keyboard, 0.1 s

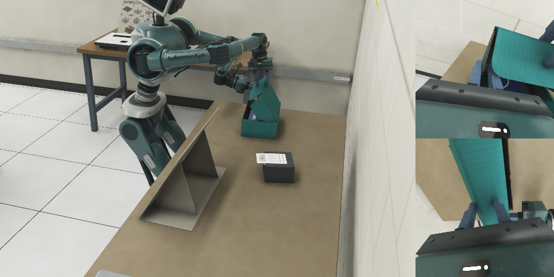R 262 745 1986, 14 99 -4, -96 15 24, 40. L 269 809 2085, 96 21 -19, -19 -2 -98, 16. Base. Camera 1757, 1 46 89, 100 -1 0

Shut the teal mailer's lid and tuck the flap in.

R> d1 x1 L> a15 r3 w4
